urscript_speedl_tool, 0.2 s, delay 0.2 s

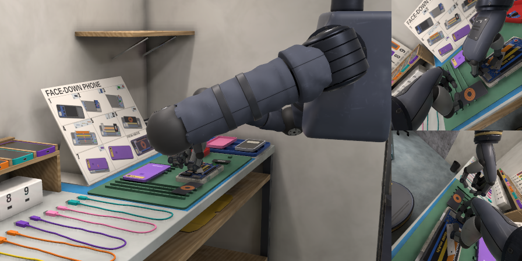R 0 409 1407, -1 100 -3, -35 -3 -94, 5, tips 17 33 107, 19 60 108, 6 44 69, -10 41 61, -22 41 55. L -28 377 1300, -3 100 2, 88 4 -48, 4, tips 17 -33 106, 18 -61 108, 7 -43 74, -10 -40 66, -22 -39 59. Base. Camera 1291, 0 20 98, 100 0 0

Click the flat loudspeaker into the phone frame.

speedl(in_tool([0.002, 0.000, -0.003, 0.02, 0.02, 0.00]), a=5) # right
rq_move(207) # right
set_thumb([0.000, 0.000, 0.000]) # right
set_index([0.000, 0.000, 0.000]) # right
set_middle([0.000, 0.000, 0.000]) # right
set_ring([0.000, -0.001, 0.006]) # right
set_little([-0.001, 0.002, 0.005]) # right
speedl(in_tool([0.000, 0.000, 0.000, 0.00, 0.00, 0.00]), a=5) # left
rq_move(244) # left
set_thumb([0.000, 0.000, 0.000]) # left
set_index([0.000, 0.000, 0.000]) # left
set_middle([0.000, 0.000, 0.000]) # left
set_ring([0.000, 0.000, 0.000]) # left
set_little([0.000, 0.000, 0.000]) # left
set_base([0.000, 0.000, 0.00])
